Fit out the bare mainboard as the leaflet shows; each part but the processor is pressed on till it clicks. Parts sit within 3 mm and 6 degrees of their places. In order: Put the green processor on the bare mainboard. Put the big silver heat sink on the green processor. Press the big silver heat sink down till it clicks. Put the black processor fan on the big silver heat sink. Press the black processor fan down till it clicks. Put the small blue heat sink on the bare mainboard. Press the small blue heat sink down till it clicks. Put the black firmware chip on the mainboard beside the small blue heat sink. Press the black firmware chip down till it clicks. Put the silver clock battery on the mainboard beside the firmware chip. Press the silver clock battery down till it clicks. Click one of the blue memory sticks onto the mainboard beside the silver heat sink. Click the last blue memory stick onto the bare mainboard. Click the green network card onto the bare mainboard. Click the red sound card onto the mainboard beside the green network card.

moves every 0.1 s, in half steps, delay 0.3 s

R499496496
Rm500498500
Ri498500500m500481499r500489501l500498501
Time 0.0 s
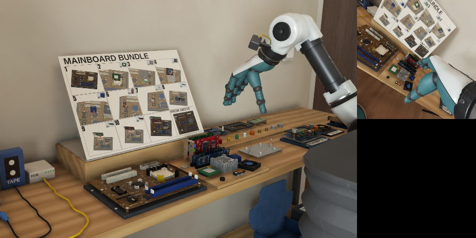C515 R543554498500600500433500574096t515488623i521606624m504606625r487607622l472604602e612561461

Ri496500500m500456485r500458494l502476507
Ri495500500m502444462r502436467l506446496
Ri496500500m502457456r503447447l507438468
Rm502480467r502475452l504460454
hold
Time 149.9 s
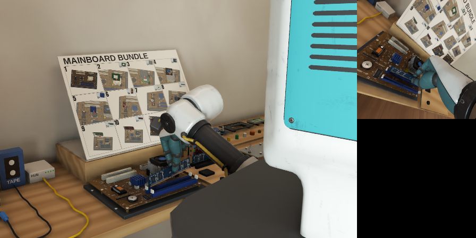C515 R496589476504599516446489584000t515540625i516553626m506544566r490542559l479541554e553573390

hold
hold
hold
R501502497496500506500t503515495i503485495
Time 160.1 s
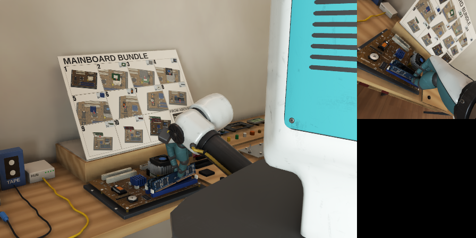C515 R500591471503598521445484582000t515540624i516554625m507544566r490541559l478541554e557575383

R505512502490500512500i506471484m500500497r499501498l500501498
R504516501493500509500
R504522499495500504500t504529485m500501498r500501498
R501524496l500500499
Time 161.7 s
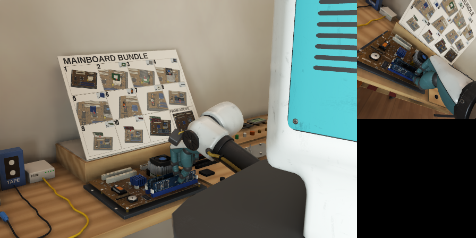C515 R501595471492599515446483583000t514545622i517555626m507545563r490543556l478542551e565576386

R499486503t500497500
R502464512i500502500
R510448539
R518448579498500501500
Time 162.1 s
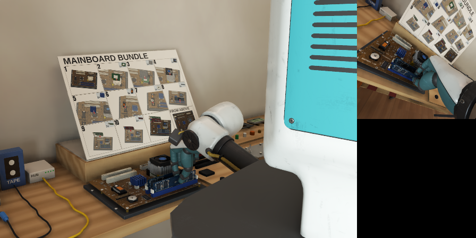C515 R501595472492599514446484583000t514541622i516558625m507545563r490543556l478542551e566576386

R526460609t500499500m500500502r500499502l500500501
R530468625497500499500t500497501m500499505l501498503
R530472625497500499500t500496502m500497506r500498506l501497504
R531472627t501496502m500499504r500499504l501499504
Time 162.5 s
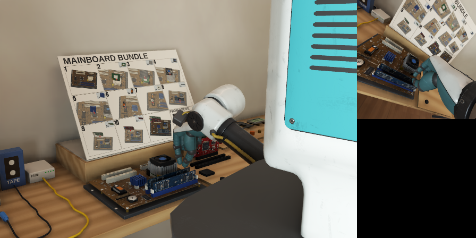C515 R504586486492599513446484583000t514540622i516560626m507545563r490543556l478542551e571572404

R530472625499500498500t501497501m500500502l500500503
R530474625499500498500m500500502r500500502l500500502
R528480620i499500500m500500502r500500502l500500502
R528488613498500501500m500500502r500500502
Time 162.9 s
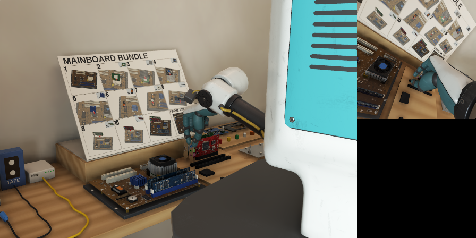C515 R511581512493599511446487583001t515535624i516560626m507543568r490541562l478540556e574561426

R523502587m500500502r500500502l501500502
R514518550m500500502r500500502
R505526520m500500502
Rm499500502r500500501l500500501
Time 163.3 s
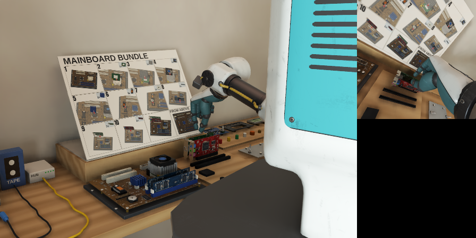C515 R517579535493599509446488583002t515535624i516560626m507543571r490541564l478540558e568548440

Rm499500502r500499501
hold
hold
R501512496501500497500
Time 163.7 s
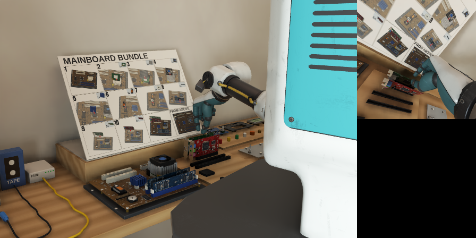C515 R517583538493599510446488583002t515535624i516560626m506543573r490541565l478539559e566547441

R501526496
R500530494
R501520496
R501510496
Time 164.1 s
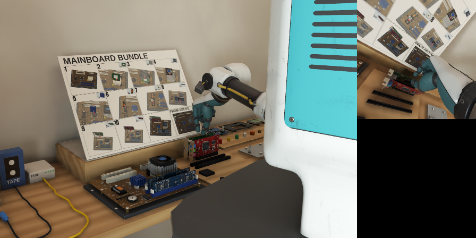C515 R517586538494599510446488583002t515535624i516560626m506543574r490540566l478539560e566548440

hold
Rt500499500
hold
hold
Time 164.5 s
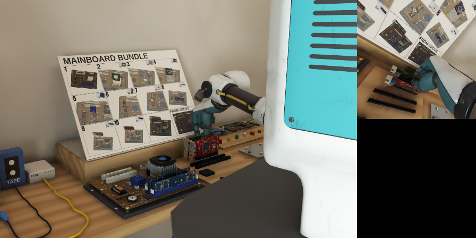C515 R517589538494599510446488583001t515536624i516560626m506543574r490540566l478539560e565549439

Rt500504501i501494500
hold
Rt500504500i501493499
Rt500505499i501495499
Rt500506498i501493498r500500499l501500499
Rt501510497i502490497m501500497r500500497l501500497
R499488498i502489496
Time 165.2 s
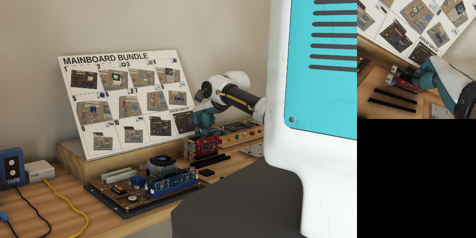C515 R517589537494599510446488583000t515539625i516554626m506543574r490540566l478539560e565549439

R499476496t501510497m500500497r500500497
R487462488m500500497r500500497l501500498
R470458470m500500497l501500498
R444462450498500501500m500500497r500500497l500500498
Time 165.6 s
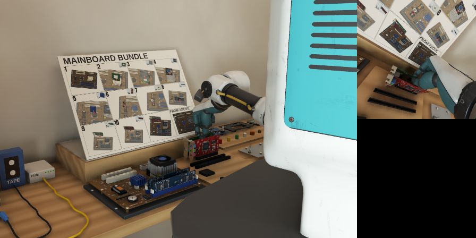C515 R517588538494599510446488583000t515540625i517552626m507543571r490540563l479539557e565549439

R421470433m500500497r500500497l500500498
R407478423497502499500
R403484418m500500497r500501497l500501498
R403486418498502501500
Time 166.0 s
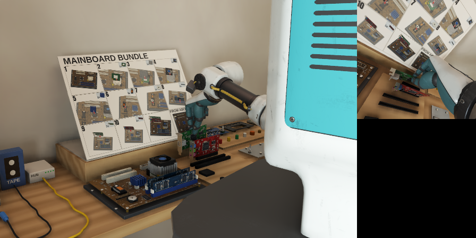C515 R507581529494599510446488583000t515541625i517552626m506543567r490540560l479539554e561552436

R405486419498502501500
R403486420498502501500m500501498r500501499l500501499
R403486418497502499500
R403490418
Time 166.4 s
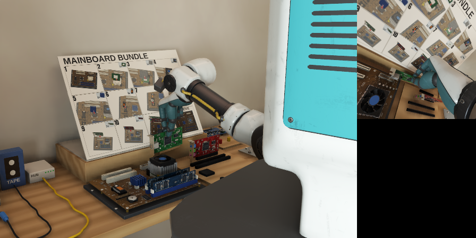C515 R487579513494599508447490584000t515541625i517552626m506543565r490540557l479540552e546556426

R405490419498502501500t502510497m500501499r499501499l500501499
R415496428
R432500441498500501500
R456510460r500502500
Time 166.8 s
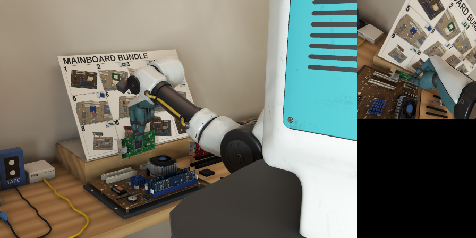C515 R470577499495600507448491585000t515541625i517552626m506544563r490541557l478541552e534556417

R477518478
R492518490
hold
hold
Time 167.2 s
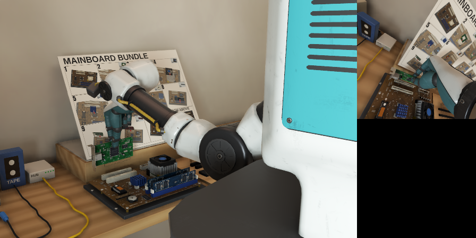C515 R457579488494600506448492585000t516541625i517552626m506545562r490543556l478542551e523554407

hold
hold
R499502496501504496500
R499506496504506492500
R499504496
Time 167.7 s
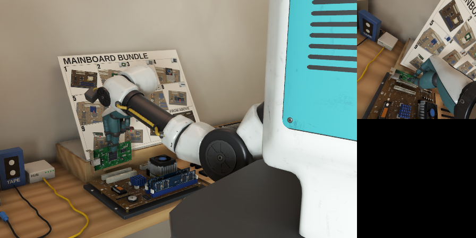C515 R457581488494600506448492585000t516541625i517552626m506545562r490543556l478542551e523555407

R499502498501502497500
R500502500
R500504500
R499504498
